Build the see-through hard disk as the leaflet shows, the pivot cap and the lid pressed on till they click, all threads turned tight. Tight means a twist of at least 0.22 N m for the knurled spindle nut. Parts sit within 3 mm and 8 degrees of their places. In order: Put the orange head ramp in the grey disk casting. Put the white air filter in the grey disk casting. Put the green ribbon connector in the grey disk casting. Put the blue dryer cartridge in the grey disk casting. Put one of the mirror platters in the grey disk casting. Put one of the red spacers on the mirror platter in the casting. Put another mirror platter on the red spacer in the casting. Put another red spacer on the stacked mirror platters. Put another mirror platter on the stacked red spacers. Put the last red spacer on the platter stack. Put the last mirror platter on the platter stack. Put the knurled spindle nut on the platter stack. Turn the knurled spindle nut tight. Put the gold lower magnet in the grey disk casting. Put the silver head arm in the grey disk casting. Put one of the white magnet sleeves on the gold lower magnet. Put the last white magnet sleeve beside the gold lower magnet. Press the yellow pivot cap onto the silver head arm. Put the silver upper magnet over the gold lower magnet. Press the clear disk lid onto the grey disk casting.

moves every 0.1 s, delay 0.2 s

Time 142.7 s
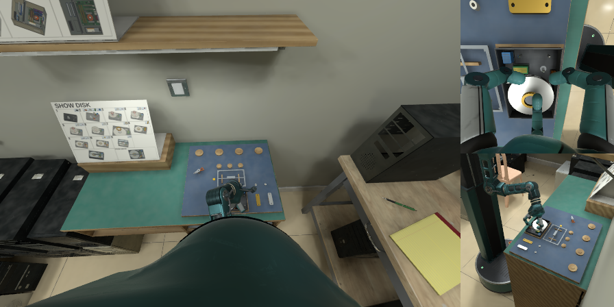C554 R505695320515599502455509411040t500470636i526515636m478513635e504651240 E507554

R487504515m490506506
R496504519m489506506
R504504519m488507506
R512504515m488507506
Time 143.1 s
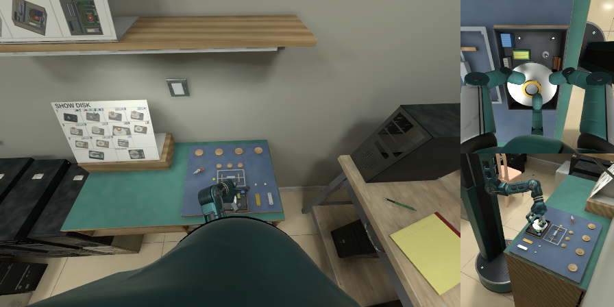C554 R499695324515599502455508411040t500470636i526515636m478513635e502652247 E507554

R517505508m489506506
R519505500
R518506491m493504506
R513507483
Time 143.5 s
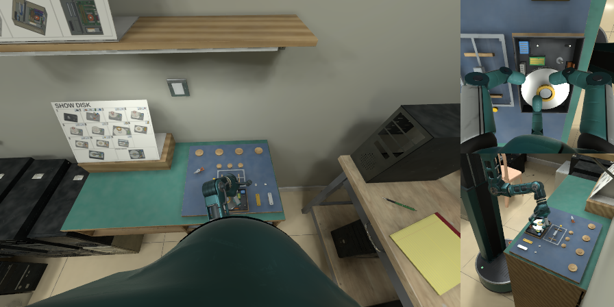C554 R504695329514599502455508411046t500470636i526515636m471517636e502652249 E507554

R506507477m497502505
R497507477m497502505
R489507481
R484507489m496502505
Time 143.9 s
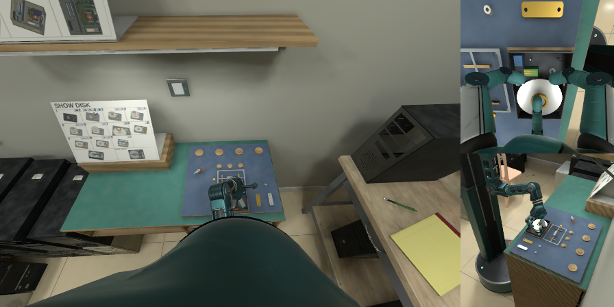C554 R508695323514599502455508411046t500470636i526515636m471517637e503651241 E507554

R482507496m495503505
R484506505
R488505513
R496505518m489506506
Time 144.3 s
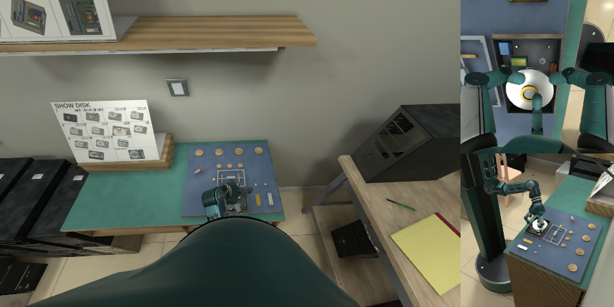C554 R501695321515599502455508411041t500470636i526515636m478513636e503651243 E507554

R504505519m489507506
R512505514m488507506
R517505508
R519506500m490506506
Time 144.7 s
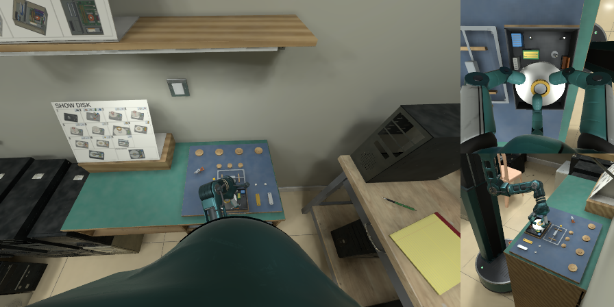C554 R501695328515599501455508411042t500470636i526515636m475514636e502652249 E507554

R518506492
R513507483m495503505
R506508477m497502505
R497507477m497502505
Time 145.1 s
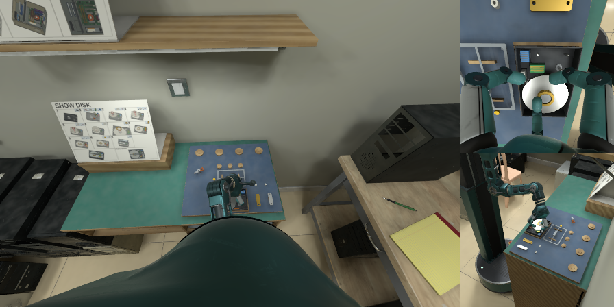C554 R508695327514599502455508411047t500470636i526515636m469518637e503652245 E507554

R489507481m497502505
R484507489m497502504
R482507497
R484506506
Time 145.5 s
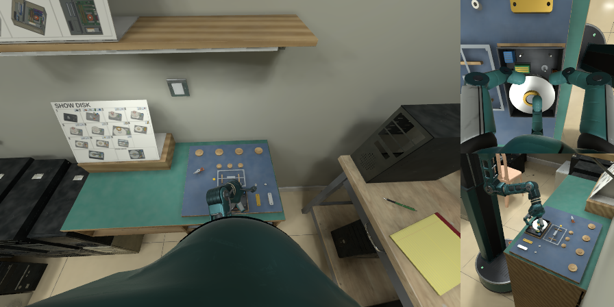C554 R505695320515599502455509411043t500470636i526515636m474515637e504651241 E507554

R488505513
R496505517m490505506
R504505518m490506506
R512505515m490506506
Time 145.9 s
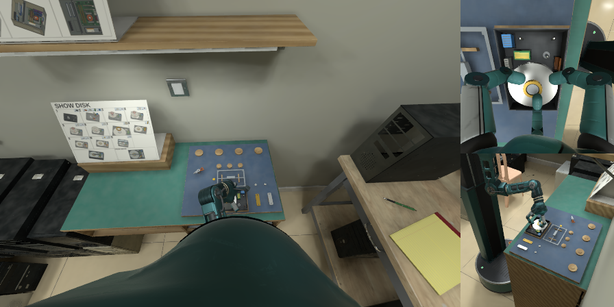C554 R500695324515599502455508411041t500470636i526515636m477513636e502652247 E507554

R517505509m490506506
R519506500
R518506491
R513507483m495503505
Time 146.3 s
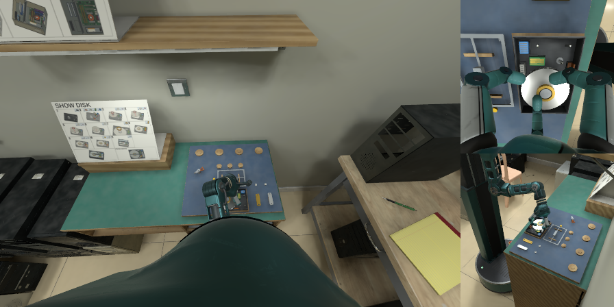C554 R505695329514599502455508411045t500470636i526515636m472516637e502652249 E507554

R506507477m496502505
R496507477m496502505
R489507481
R484507489m495503505
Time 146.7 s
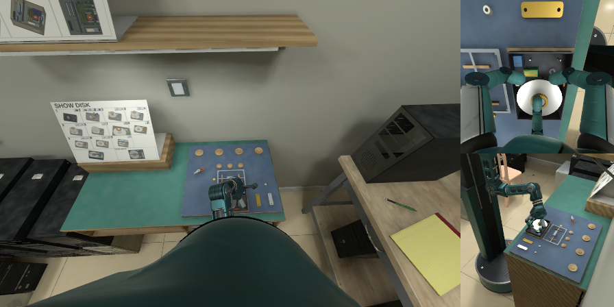C554 R508695323514599502455508411045t500470636i526515636m472516637e503651241 E507554

R482506497
R484506506
R487505513
R496505518m490506505
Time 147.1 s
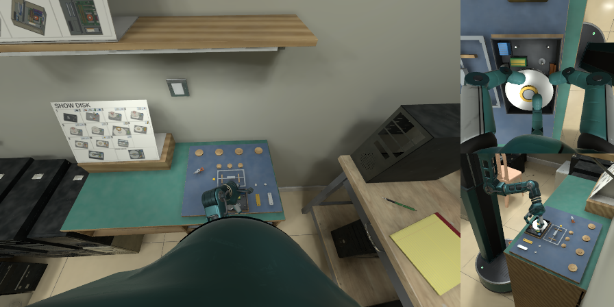C554 R501695321515599502455508411041t500470636i526515636m477513636e503651243 E507554

R504505519m489506505
R512505515
R517506508m490506505
R519506500
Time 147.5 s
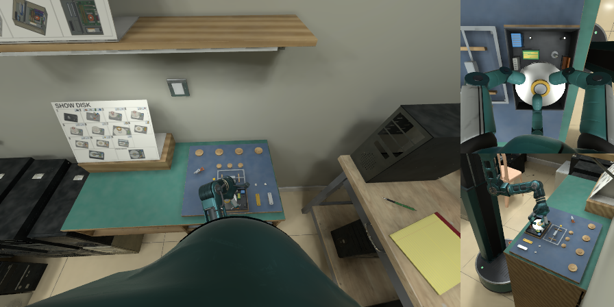C554 R501695327515599501455508411043t500470636i526515636m475515636e502652249 E507554

R518506491m493504505
R513507483m496502505
R506507477m498501505
R497507477m498501505
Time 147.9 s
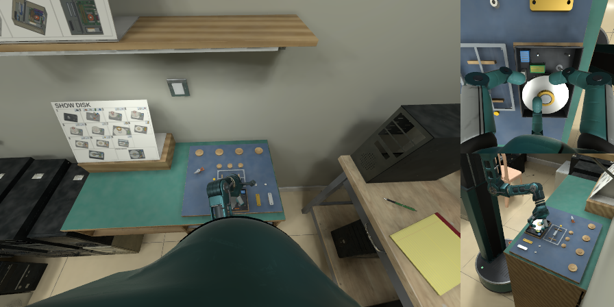C554 R508695327514599502455508411047t500470636i526515636m469518637e503652245 E507554

R489507481m497502505
R483506490
R481506498
R484506507
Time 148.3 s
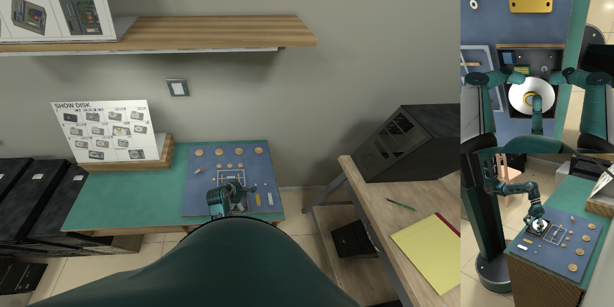C554 R505695320515599502455509411042t500470636i526515636m475514636e504651241 E507554

R488505514
R496505518m490506505
R504505519m489506505
R512505515m489506505
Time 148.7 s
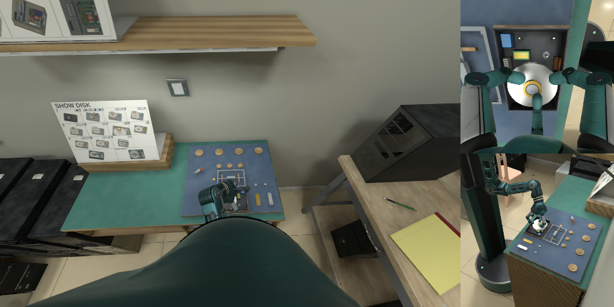C554 R500696324515599502455508411041t500470636i526515636m477513636e502652247 E507554

R517505509m490506505
R519505500
R519505493m495503505
R515502489
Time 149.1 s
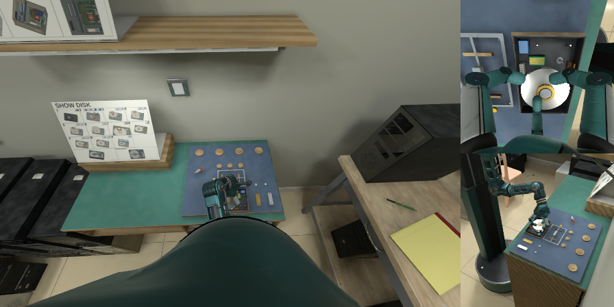C554 R504695329514599502455508411047t500470636i526515636m469518637e502652249 E507554

R509498488m502499504
R505499490m503498502
Rm503498501
Rm504498499
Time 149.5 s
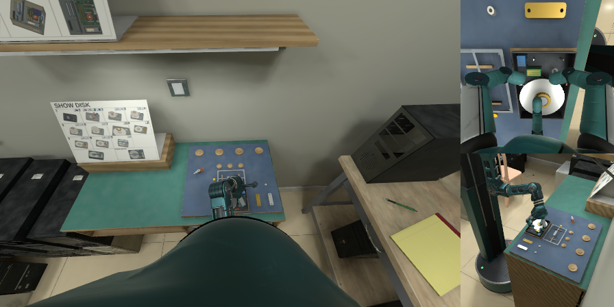C554 R509694325515599501455508411048t500470636i526515636m468519640e503651244 E507554

Rm504498499
Rm503498497
hold
R500499499t500501500m502499497
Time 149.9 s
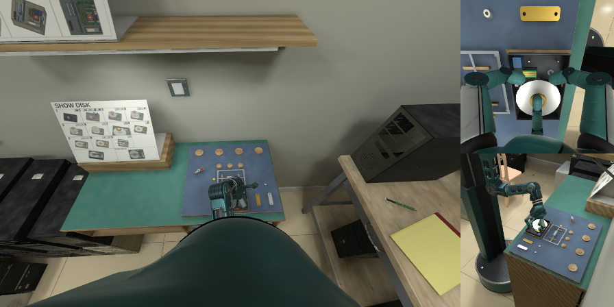C554 R509694325516599501455508411045t500470636i526515636m472516640e503651245 E507554

R498499499500499501500t500499500i498499499m499500500
R495500500499496502500t500501500i500500501m501499499
R492501500499492503500
R489500499499489504500
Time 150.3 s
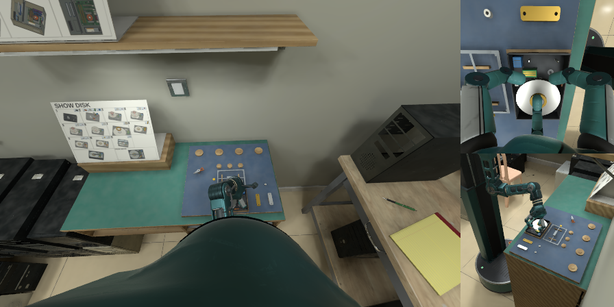C554 R508694325515599501456507410043t500470636i525514636m473515637e503652245 E507554

R486500498498487505500
R486500498498487506500
R487500498499487506500
R488500499499489505500
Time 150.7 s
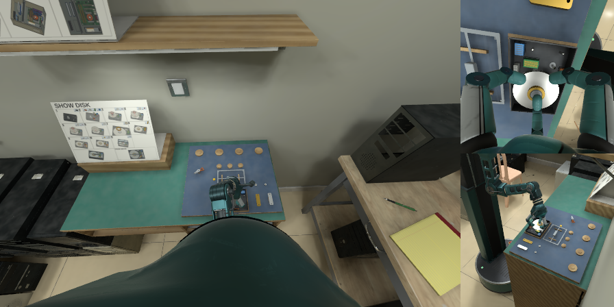C554 R503694324509600501471503404042t500471636i526515637m474515636e503651243 E507554

R490500499500491504500
R492500500500493503500
R494500499500494502500
R496502500500496502500
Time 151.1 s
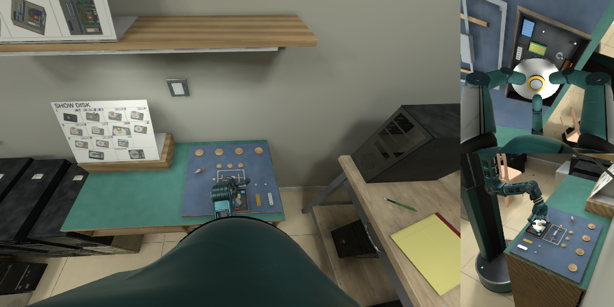C554 R498694323502600501486501401042t500471636i526515637m474515636e503651242 E507554

R499505500
R500506499
R500506499
R500505500
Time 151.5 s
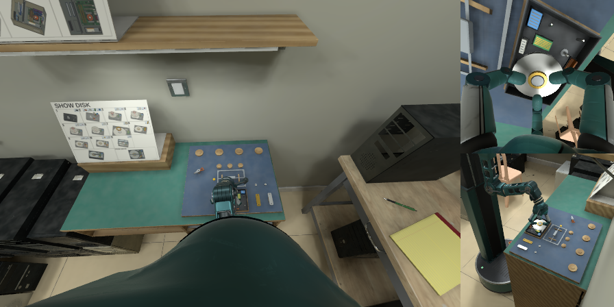C554 R497695323500600500491500400042t500471636i526515637m474515636e503651241 E507554

R500503500
hold
hold
Rt500505500i495497499m505497500
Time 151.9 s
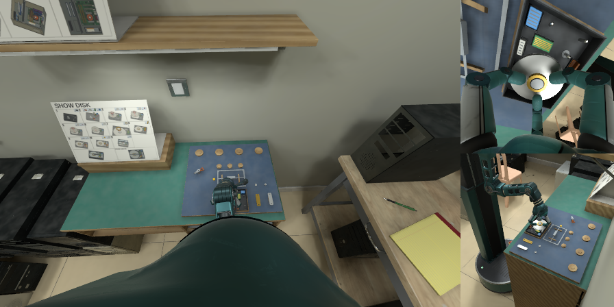C554 R497697323500600500491500400042t500471636i526515637m474515636e503651241 E507554

Rt500511500i490494499m510494500
Rt500511500i489494499m510494500
Rt500501500i499499500m501499500
Rt500500497i496498496m503498496
Rt500504495i491495493m508495493
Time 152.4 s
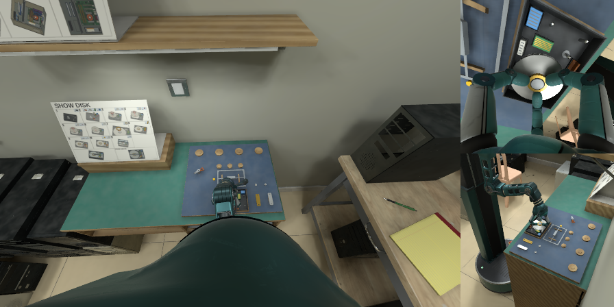C554 R497697324500600501491501400029t500477638i520512638m480511638e503651241 E507554

R499501500t500507494i488493491m512493491
Rt500507496
hold
hold
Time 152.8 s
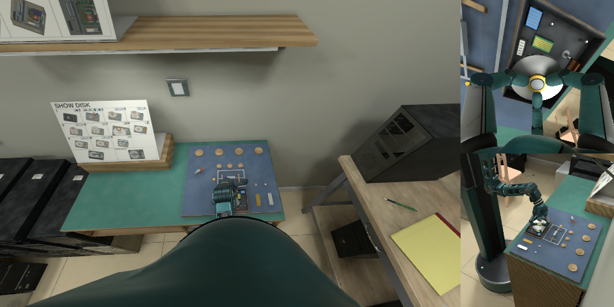C554 R496697323500600500491500400030t500477636i520512636m480511636e503651241 E507554

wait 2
R500500500500503500500
R500500500500509500500
R500500500500518500500
R500500500500526500500
